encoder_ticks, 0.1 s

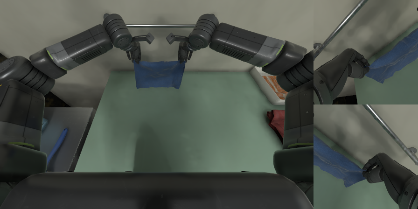R joints 96 37 -87 97 57 -73 60, 583 -129 232, 8 0 -100, 99 6 8, 0, tips 15 45 122, 20 57 126, 4 54 125, -12 49 122, -27 51 109. L joints 89 32 -77 95 53 -78 58, 584 102 230, 7 0 -100, -99 8 -7, 0, tips 15 -44 122, 21 -57 125, 4 -54 124, -12 -51 122, -28 -52 109. Torso joints 296. Base. Head 0 54. Camera 84 0 573, 55 0 -84, 0 -100 0
3135,2464,1062,3148,2702,1219,2736,0,15,45,122,20,57,126,4,54,125,-12,49,122,-27,51,109,3058,2412,1167,3125,2655,1158,2705,0,15,-44,122,21,-57,125,4,-54,124,-12,-51,122,-28,-52,109,296,0,0,2048,2048,2668

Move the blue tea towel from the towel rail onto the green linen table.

3128,2448,1041,3105,2692,1257,2727,0,18,66,111,20,40,118,5,47,122,-12,49,122,-27,52,109,3043,2398,1160,3087,2633,1192,2692,0,18,-67,111,20,-40,118,4,-49,121,-12,-51,122,-28,-53,109,296,0,0,2048,2047,2667
